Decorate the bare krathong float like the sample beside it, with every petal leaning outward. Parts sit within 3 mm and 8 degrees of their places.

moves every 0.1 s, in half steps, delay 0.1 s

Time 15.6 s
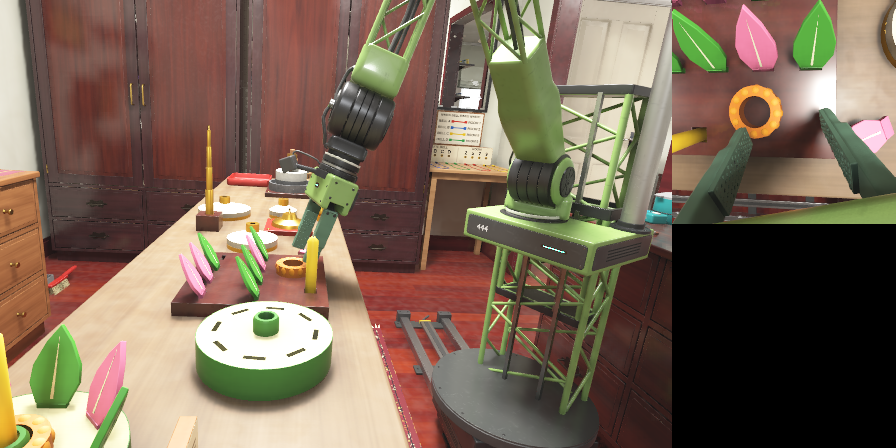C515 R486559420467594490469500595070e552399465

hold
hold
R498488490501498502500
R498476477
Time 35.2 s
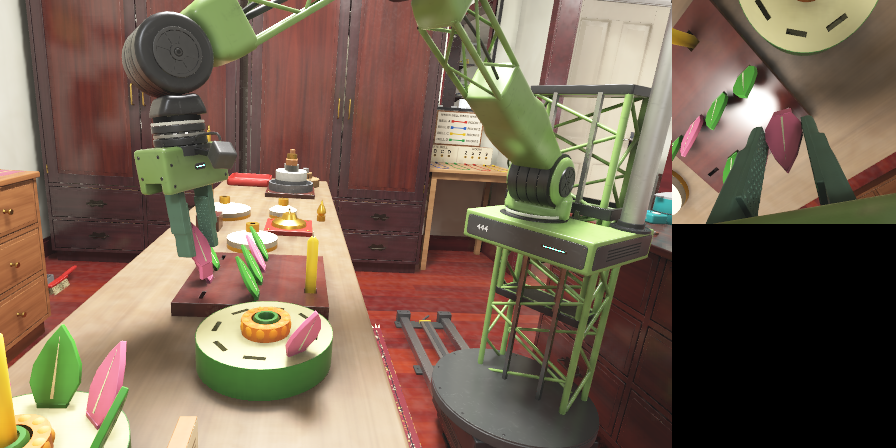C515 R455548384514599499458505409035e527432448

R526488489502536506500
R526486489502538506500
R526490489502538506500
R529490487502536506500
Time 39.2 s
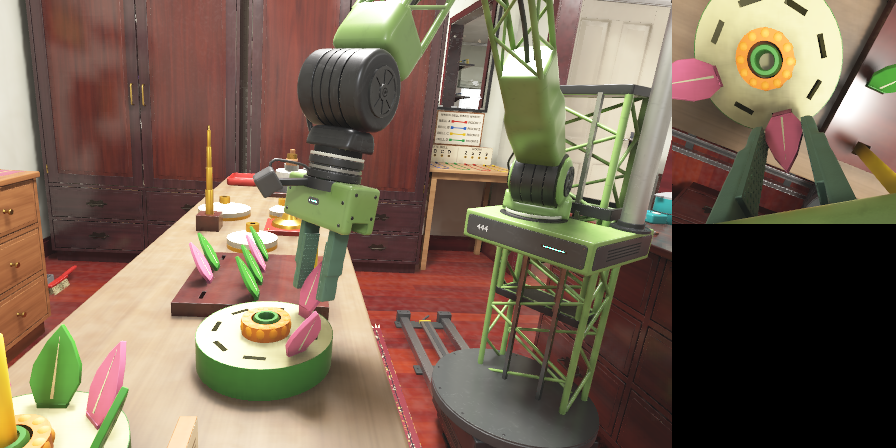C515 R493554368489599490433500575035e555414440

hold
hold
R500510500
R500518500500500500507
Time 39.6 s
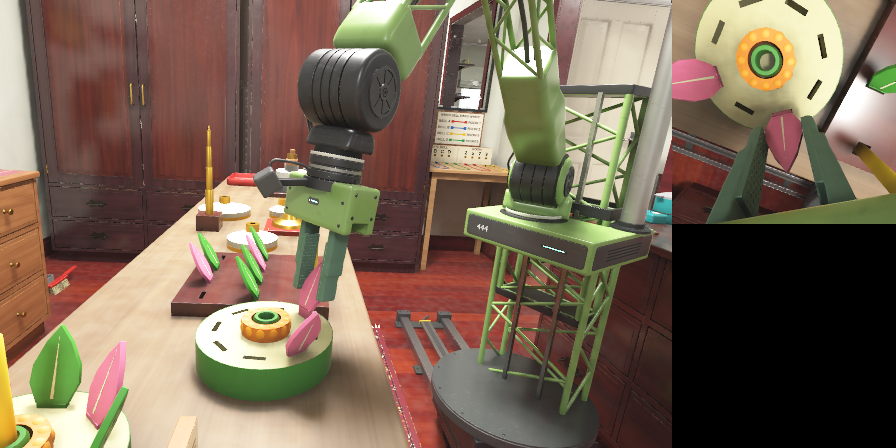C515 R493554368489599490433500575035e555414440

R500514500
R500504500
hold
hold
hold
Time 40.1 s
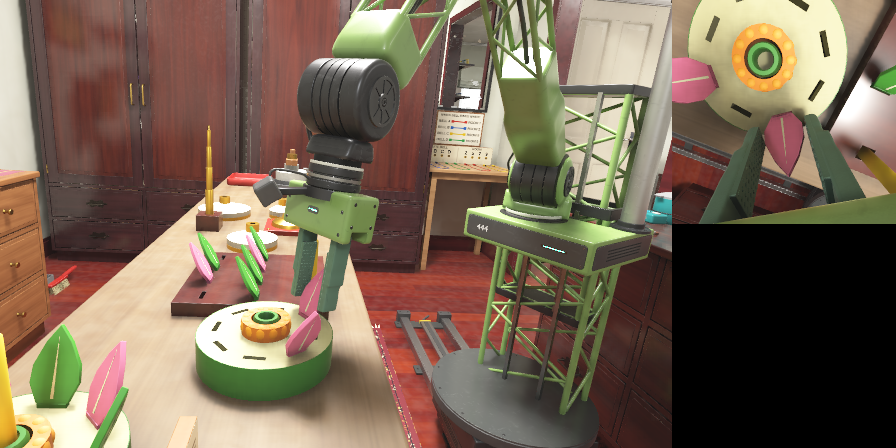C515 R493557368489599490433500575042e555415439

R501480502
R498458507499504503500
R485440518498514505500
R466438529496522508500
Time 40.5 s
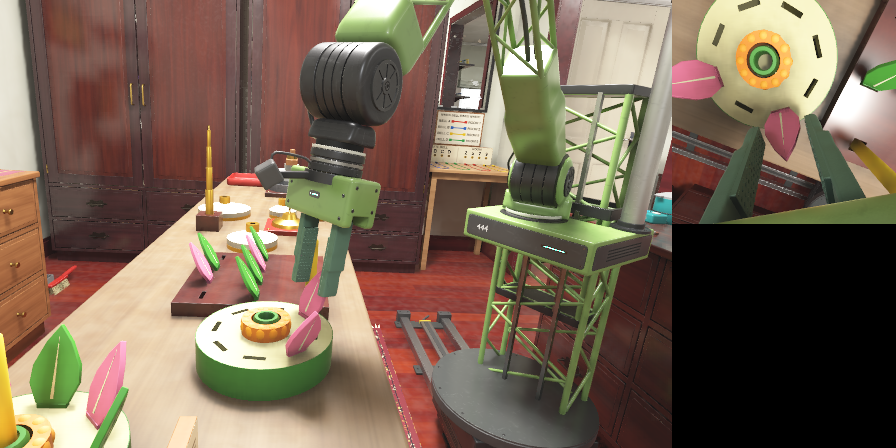C515 R492550369487599490435499576042e556413441

R445452543495528510500
R428468554495532510500
R416490560496534508500
R412502562496532508500
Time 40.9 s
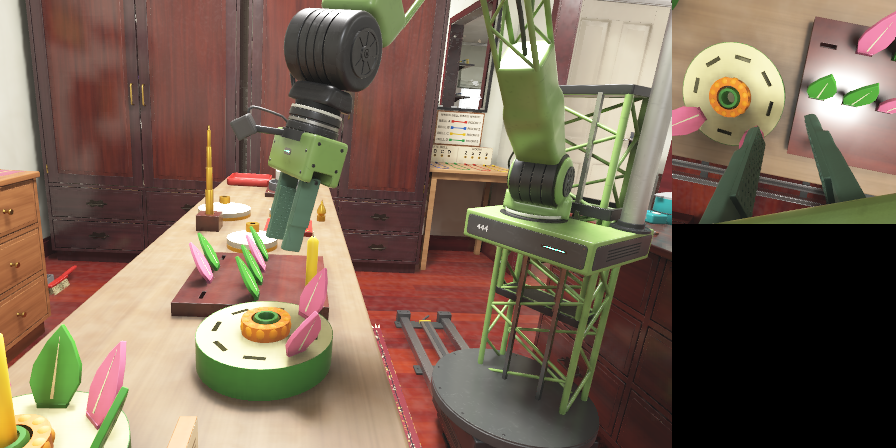C515 R479541379478597490454498589042e556407449

R412514562498532507500
R414522561498532507500
R420534556498532507500
R430540549496530508500
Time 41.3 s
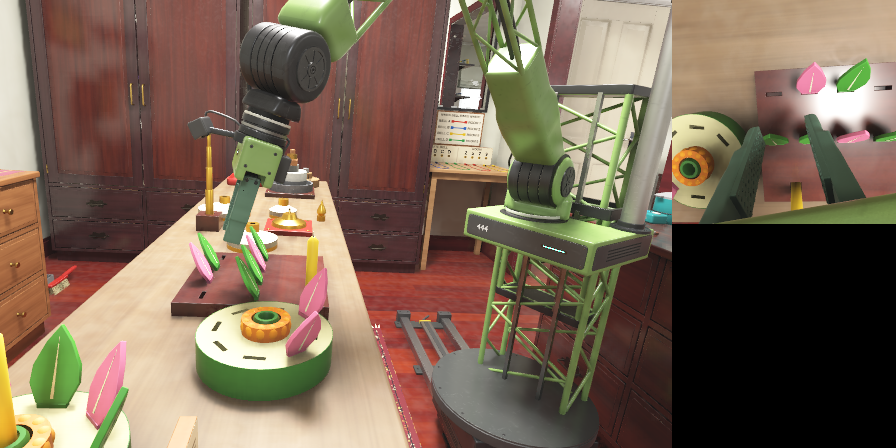C515 R460545392472596495477499597042e546410454

R448546532498522505500
R466544517499516503500
R481530507
R492518501
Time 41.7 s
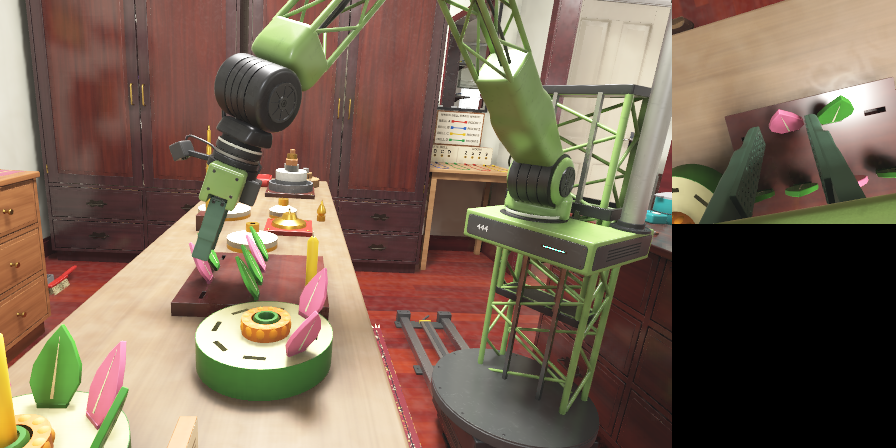C515 R450554398469595498492500600042e537417455

R497506499
hold
hold
hold
R498510501
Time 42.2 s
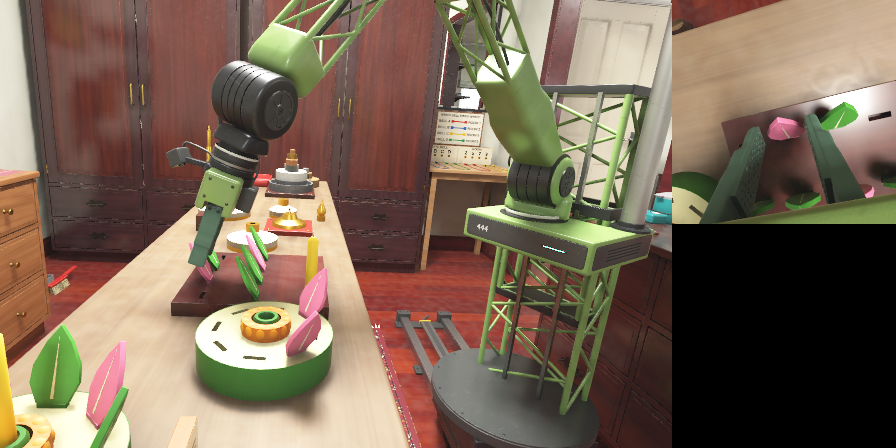C515 R449556398468595498492500600042e536418454

R496518501
R496518501
R498508501
R500504500
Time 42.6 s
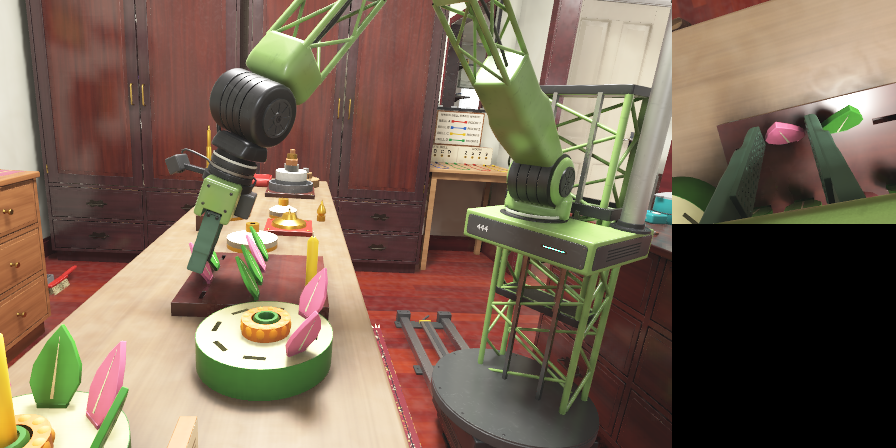C515 R449559398468595498492500600042e534420454

R500502500499500503493
hold
R500498500500500500500
hold
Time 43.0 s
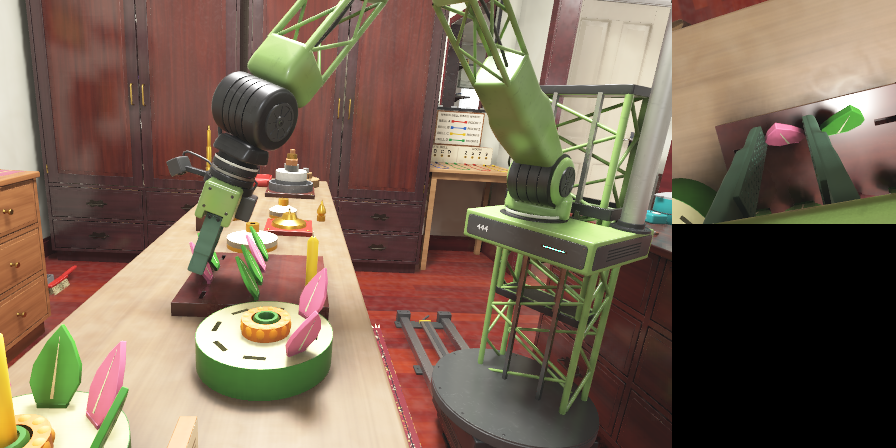C515 R448559398467594497492500600037e535420454

hold
hold
R499476498
R499454496500498500500
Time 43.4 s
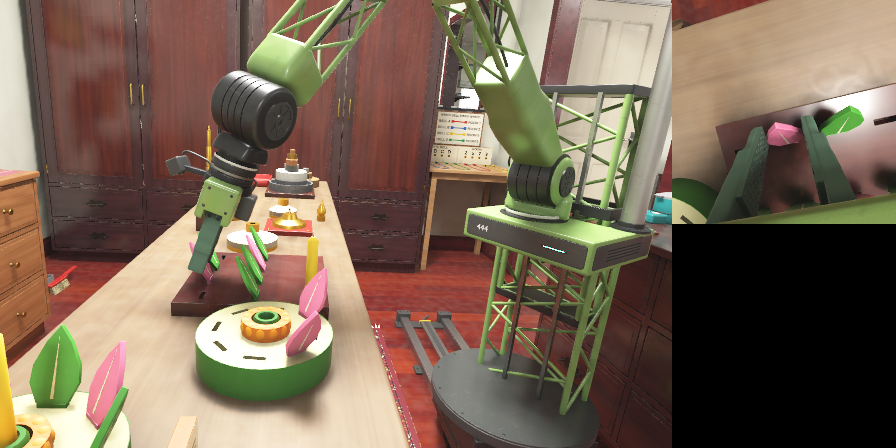C515 R448559398468595498492500600035e534420454

R504448482500490500500
R511460460498480501500
R522462430499472503500
R529464411497468503500
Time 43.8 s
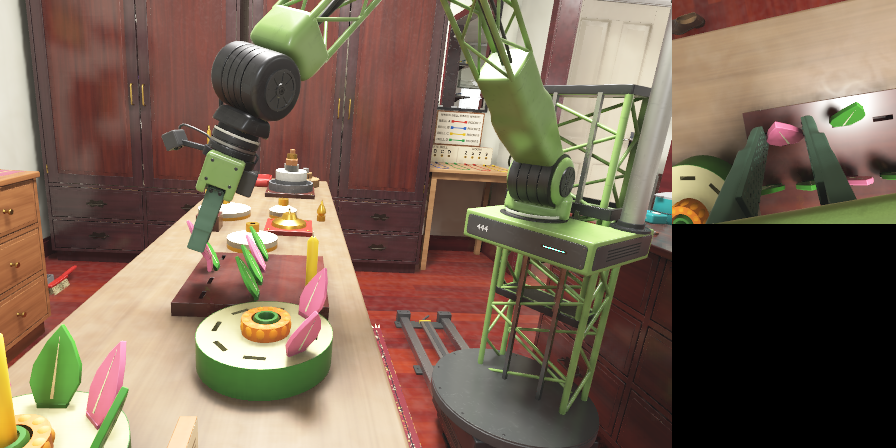C515 R450548392468594493482501598035e538416455

R533474397497468503500
R534480394498468505500
R537486391498468505500
R538492393497468503500
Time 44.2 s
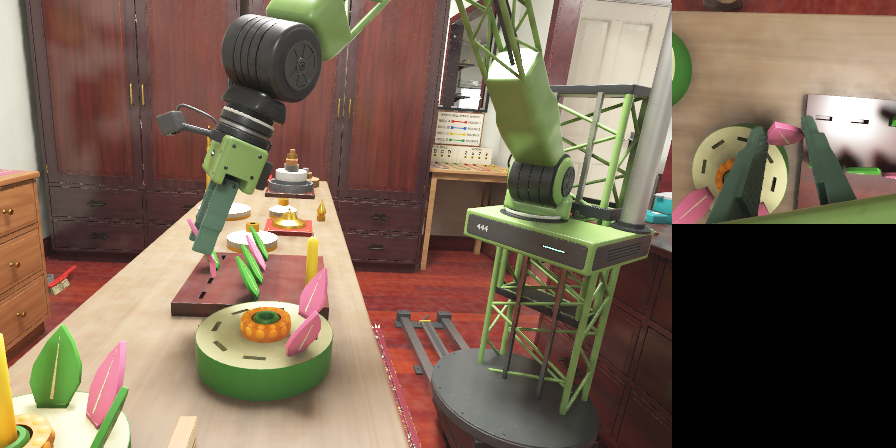C515 R458543370468593484459501591035e545416447

R535504398499468503500
R534514405499468503500
R525528429499472503500
R516534456501478502500
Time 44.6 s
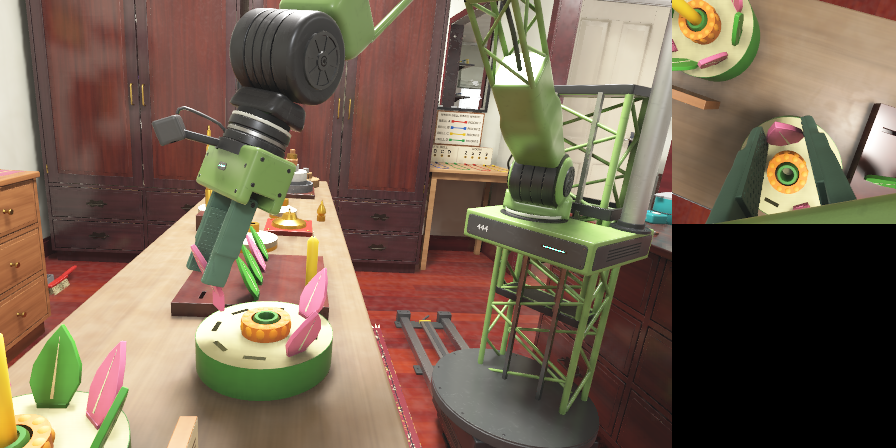C515 R466544348471593476438501579035e548422437

R508530480500488500500
R502522495500496500500
hold
R500502500
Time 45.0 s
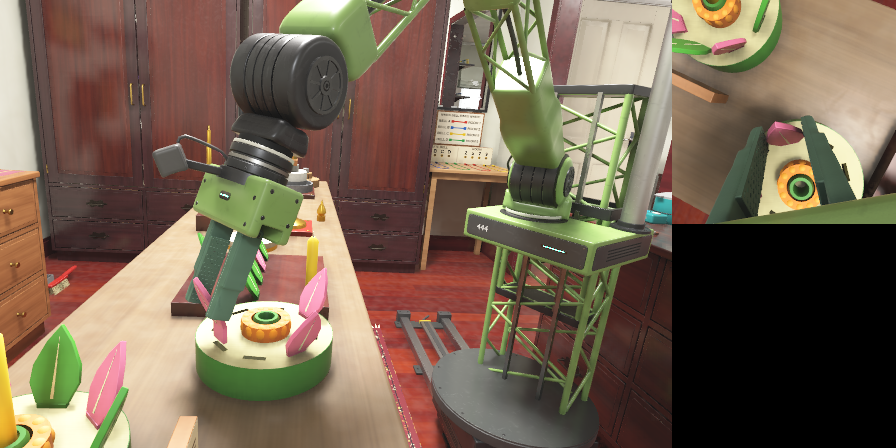C515 R467550344472593474432500573035e547426433

R500500500
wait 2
R500504500
R498510501501502502500
R498516501
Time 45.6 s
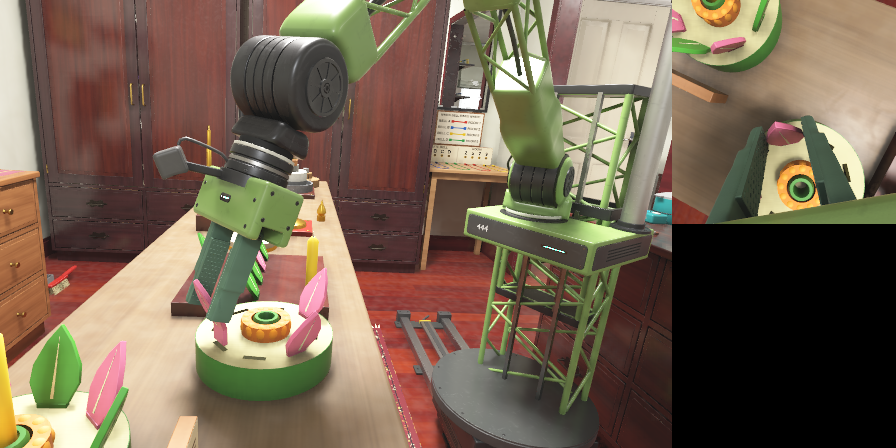C515 R467550344472592475432500574035e547427433

R500516500
R500510500
hold
hold
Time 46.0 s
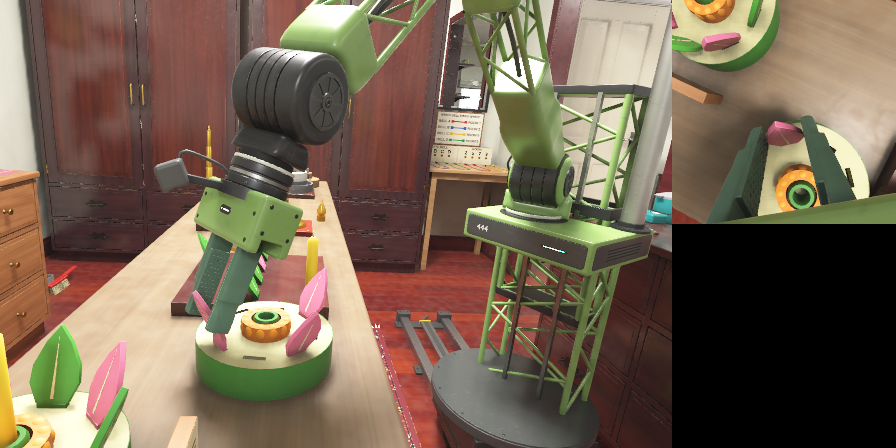C515 R467553344471592475433499574035e547428432

R500510500
R500518500500500500506
R500516500
hold
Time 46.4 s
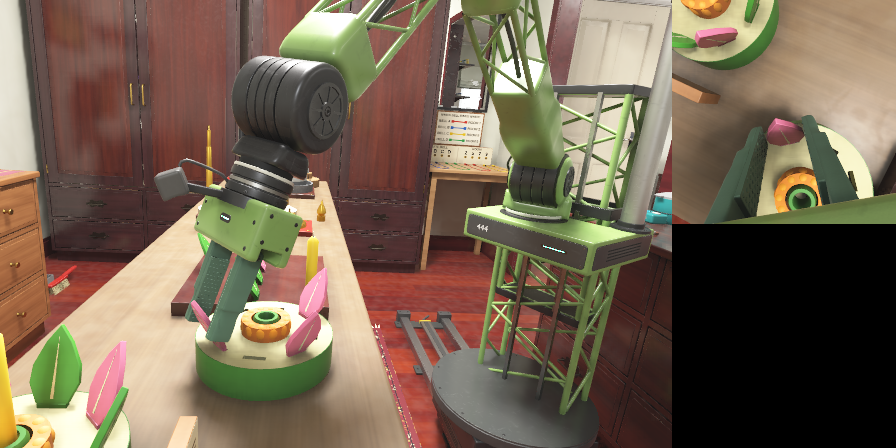C515 R467556344471592475433499574040e546429431

hold
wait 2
R505480507500502500500
R509462520500506500500
R511450543498514501500
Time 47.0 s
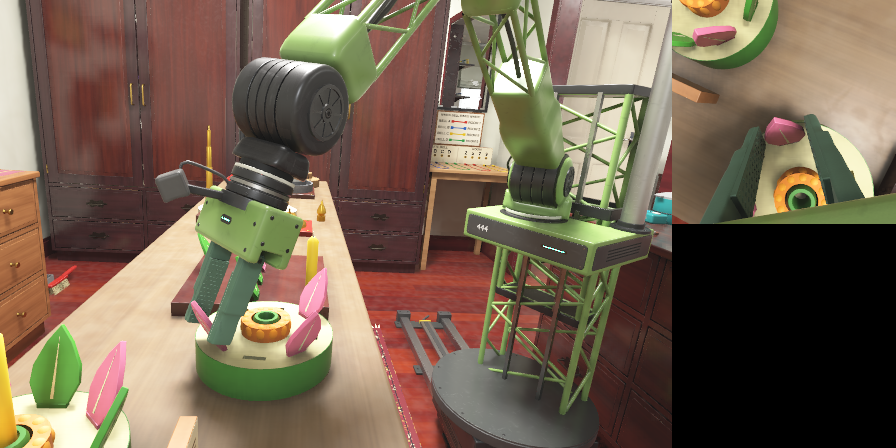C515 R467554345471592475433499574041e547428432

R509456565497522499500
R509464588499526498500
R506476604501528497500
R503488609502526495500
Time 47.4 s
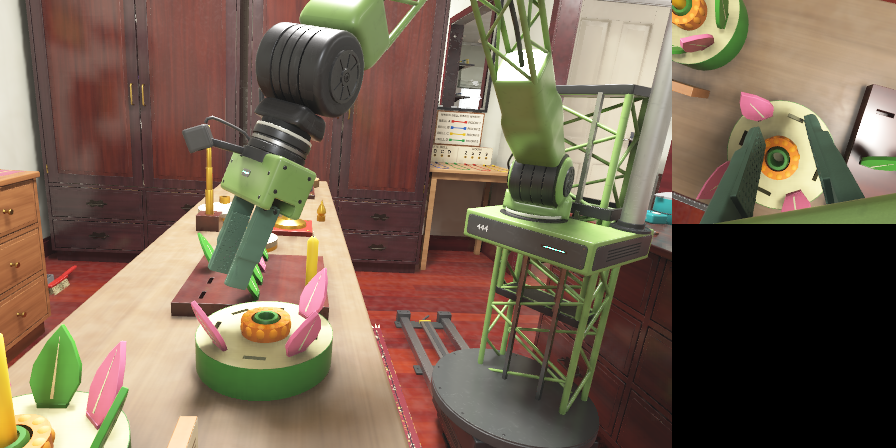C515 R469545359468592478445500583041e551416441

R502496612502526495500
R501502614504526494500
R502504612505526496500
R500512613503526497500
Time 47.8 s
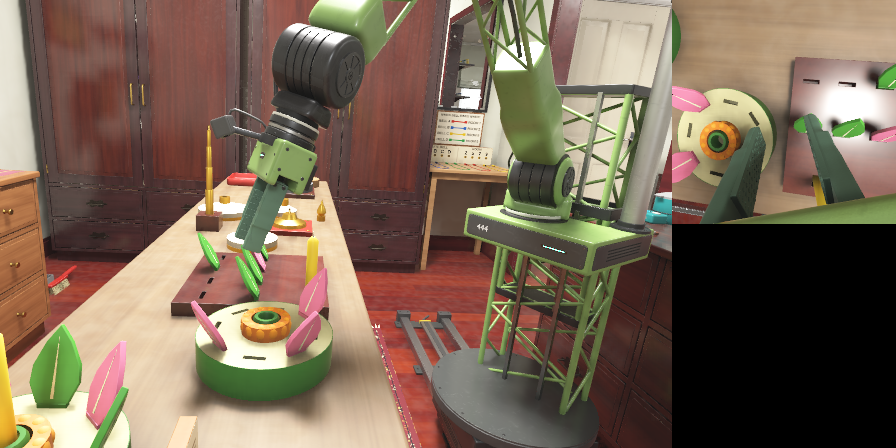C515 R470543383467593486462501593041e552407453

R499520609502528495500
R496532595502528495500
R493544575501528497500
R489552546502520499500
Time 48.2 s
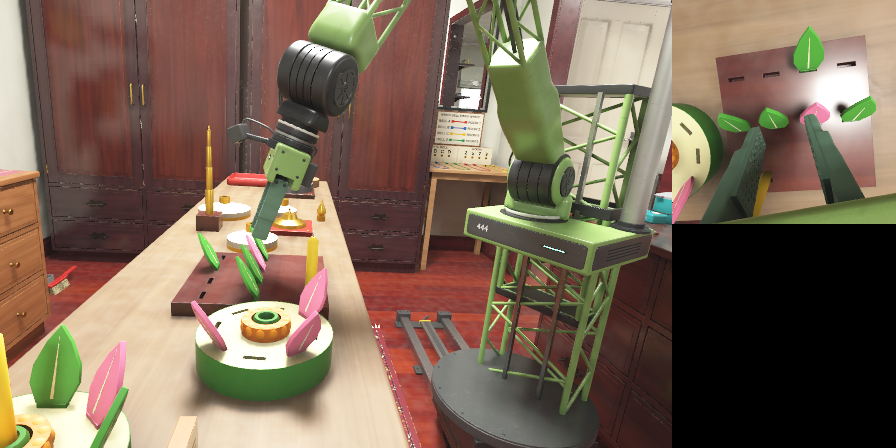C515 R469548406468595494482500598041e549403461

R485552524502510499500
R488540507500504500500
R494520502
R497508499
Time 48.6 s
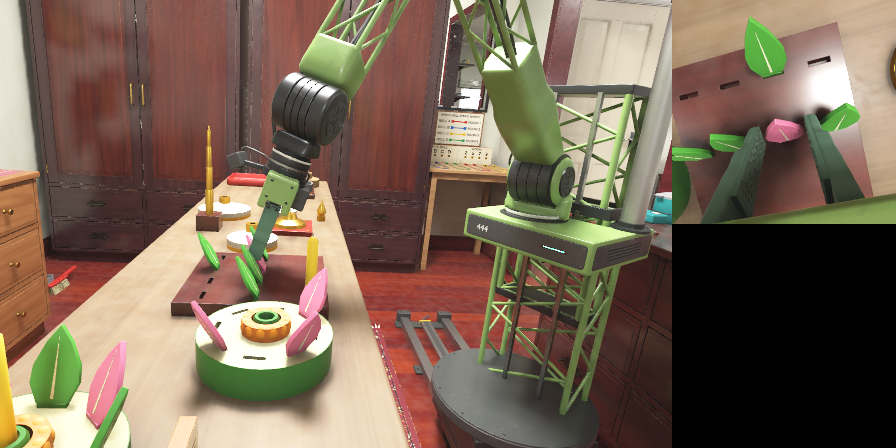C515 R466558413468595497492500600041e543408461

hold
hold
R502498499
hold
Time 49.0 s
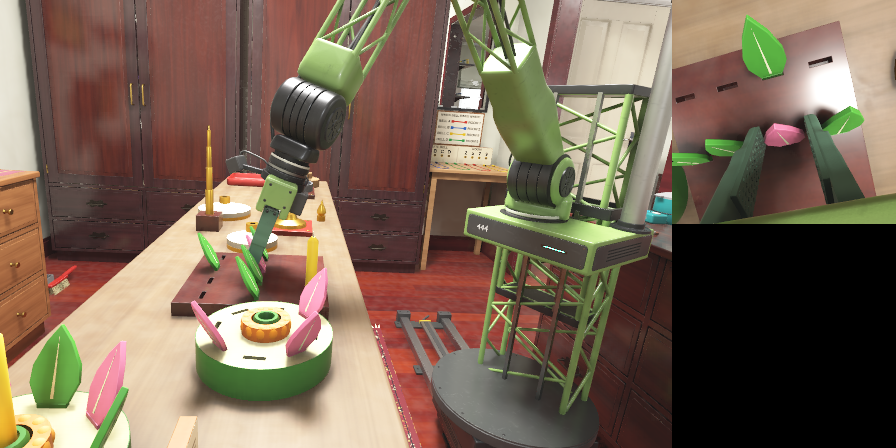C515 R466559413468595497492500600041e542409460

hold
R500500500500500500494
hold
hold
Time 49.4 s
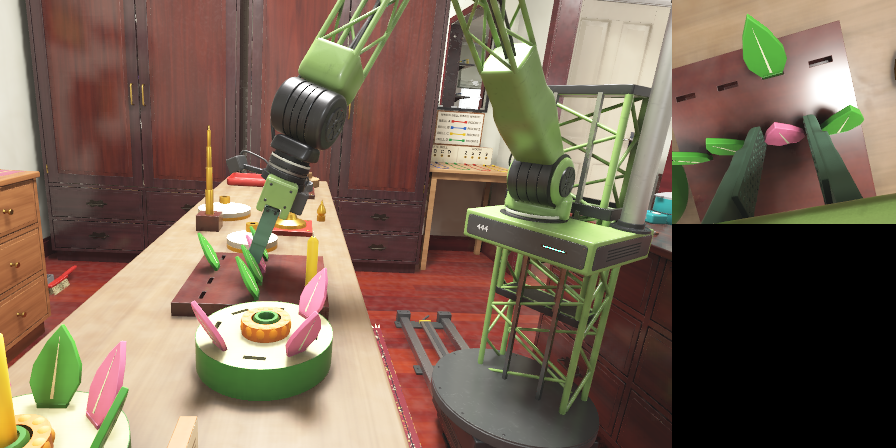C515 R466559413468595497492500600038e543409460

hold
R500500500500500500497
hold
hold
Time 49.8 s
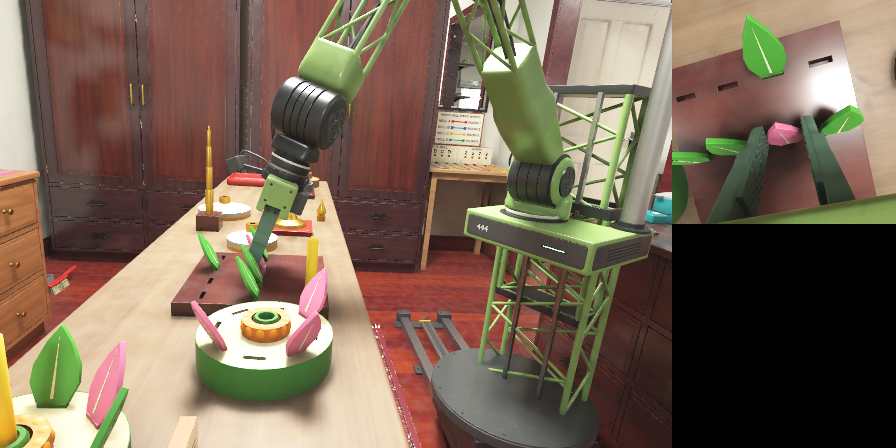C515 R466559413468595497492500600034e543409460

hold
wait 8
R498476501
R497452499500502500500
R498444494500512500500
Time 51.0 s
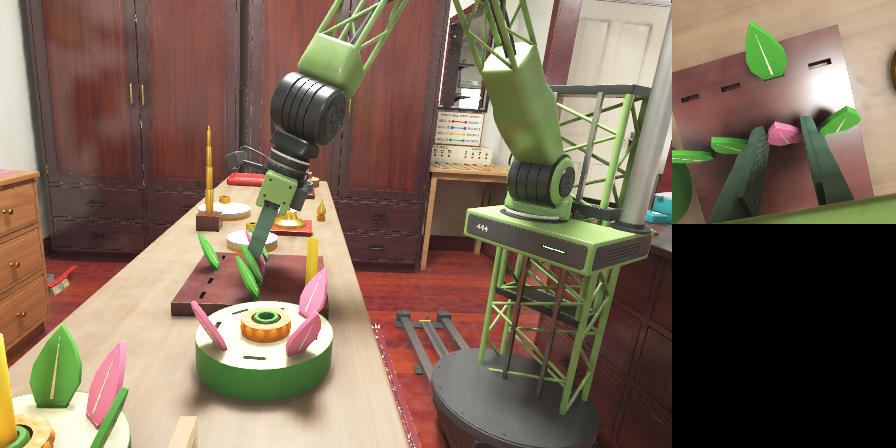C515 R466555413468595497492500600033e543408461

R496452484500522500500
R499452468498530501500
R499450451498536501500
R501462432499538503500
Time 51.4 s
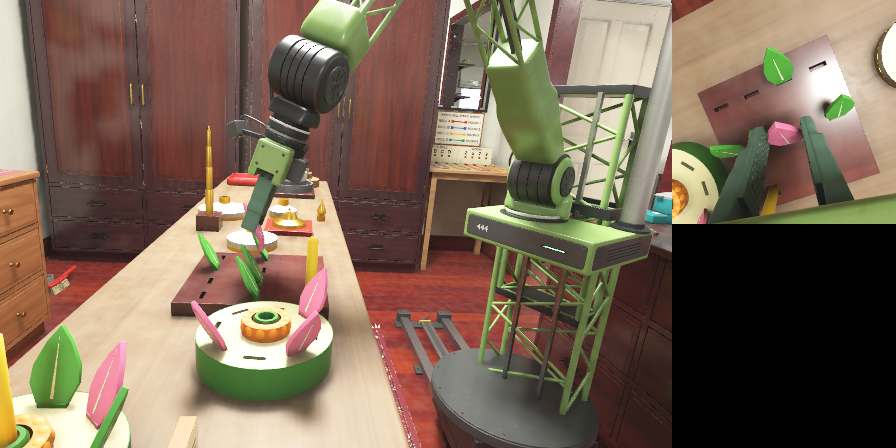C515 R466544408468595502511501599033e548404461

R502476416501538502500
R503488408501538502500
R504500405499538503500
R506510411501538504500
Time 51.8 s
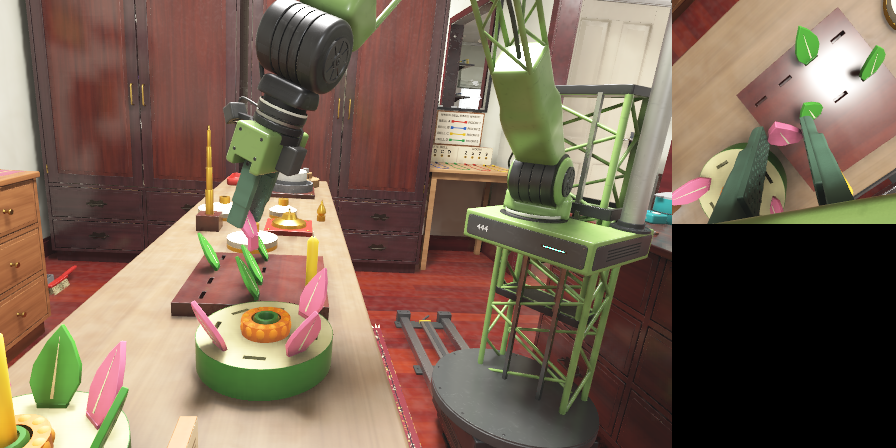C515 R466539389469594512539502592033e551409450

R504518422501538504500
R503524439503536503500
R503526456503534503500
R503530473503530503500
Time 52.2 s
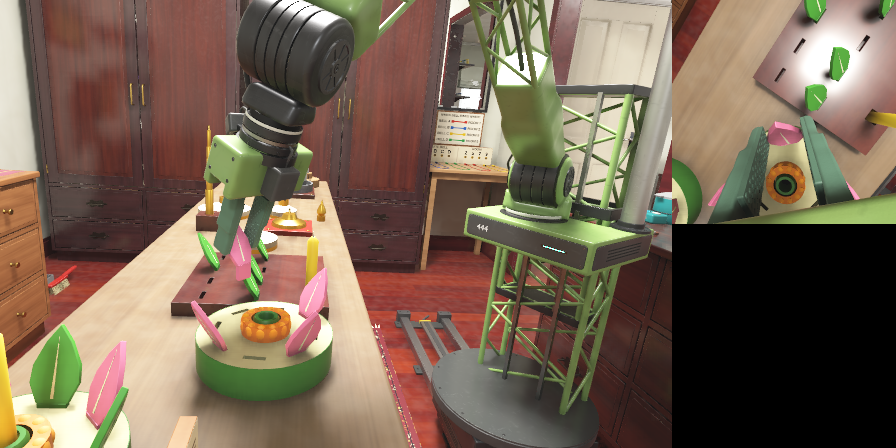C515 R468543374471593522563501577033e550422436

R502532489503522501500
R501526496502512499500
R500518500
R500508500
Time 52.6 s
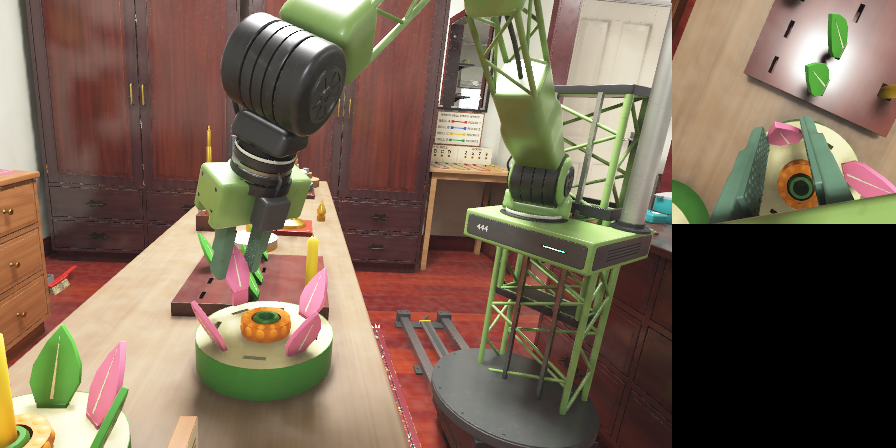C515 R468549371474593528574500568033e548430430

hold
hold
R500504500
R502508499502500499500
R502514499
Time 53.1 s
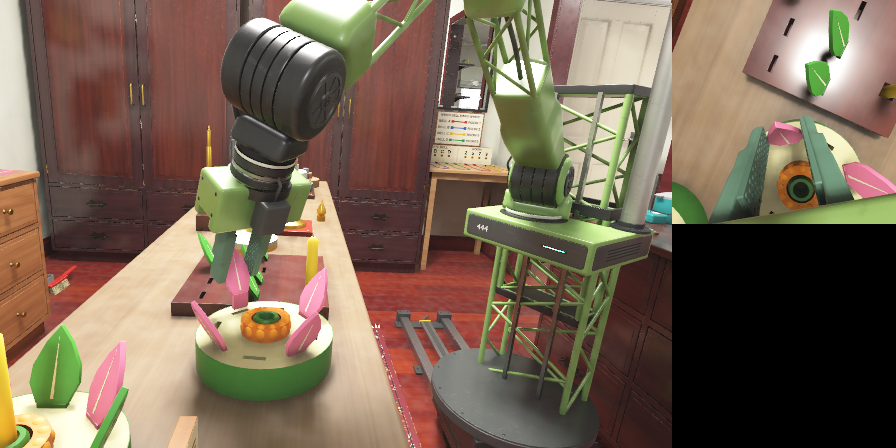C515 R468550371474593528573500568033e547431429

R500516500
hold
R500504500
hold
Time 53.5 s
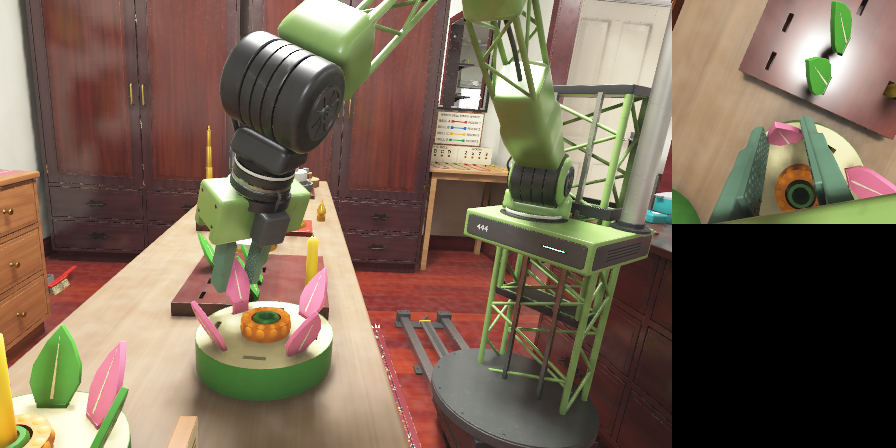C515 R468553371475592529574499568033e547432428

hold
hold
R500510500
R500518500500502500508
R500516500
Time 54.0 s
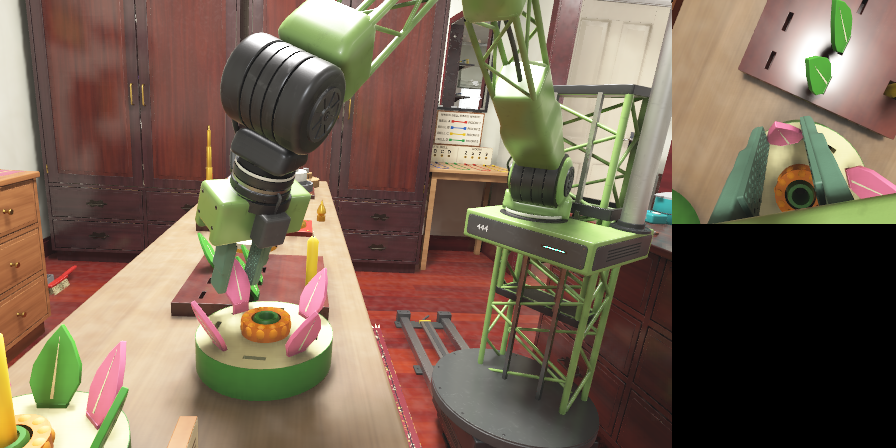C515 R468554371475592528574499568033e546433428

hold
hold
hold
hold
R502482495500498500500
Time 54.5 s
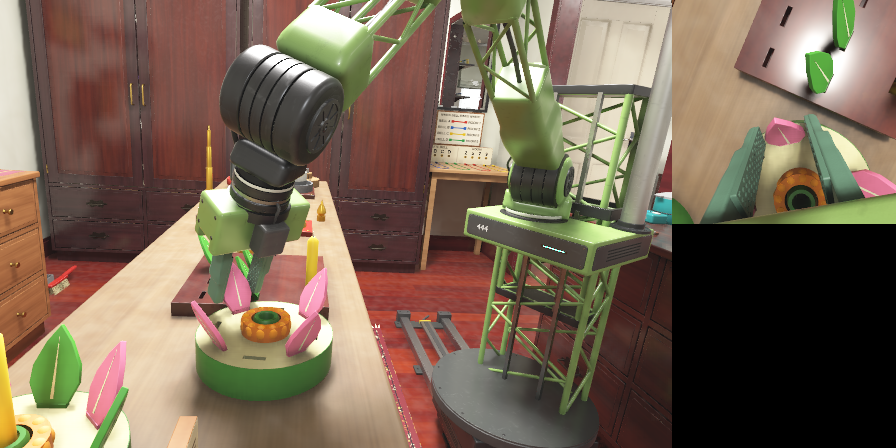C515 R468556371475592529574499567041e546434427

R505466492500494500500
R507456495497486499500
R501460502495478498500
R492462520494470496500
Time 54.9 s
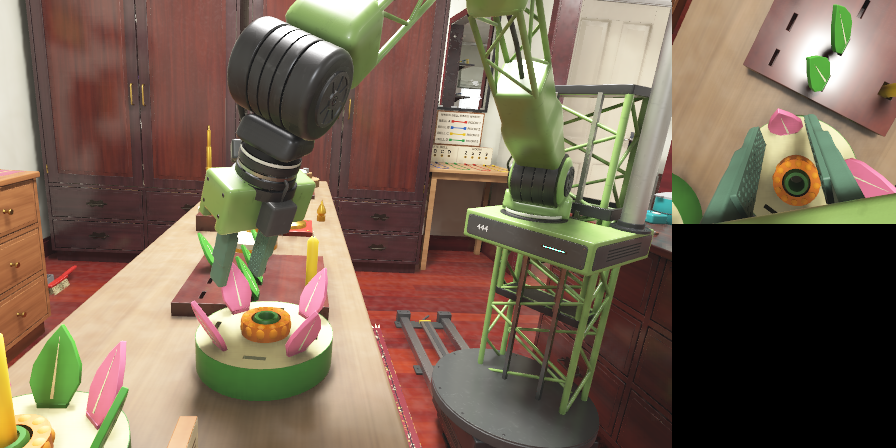C515 R469549370473593526569500573041e548430429

R485472535496466495500
R477480555496466495500
R470488570496466495500
R464494583499466496500
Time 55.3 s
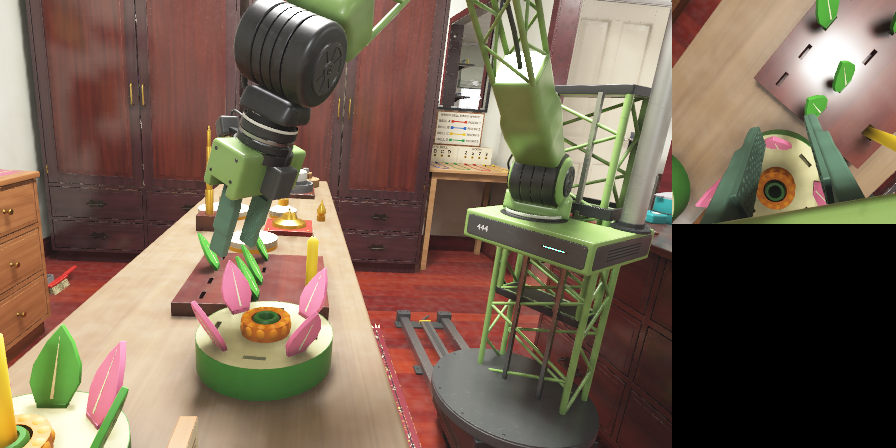C515 R465543379471595516548500588041e549420439

R462504588499466496500
R462512590499466498500
R462516588499466498500
R468520575500466500500
